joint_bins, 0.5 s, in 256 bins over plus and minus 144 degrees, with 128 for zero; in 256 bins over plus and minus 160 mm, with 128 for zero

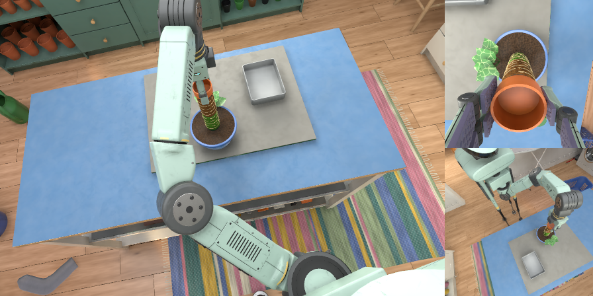R joints -45 124 81 66 61 111 -106, 764 49 292, 0 0 -100, -97 23 0, 52. Torso joints 612. Base. Camera 323 105 899, 39 -6 -92, -38 -92 -10

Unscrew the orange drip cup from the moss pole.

128 128 128 128 128 128 81 143 127 128 128 128
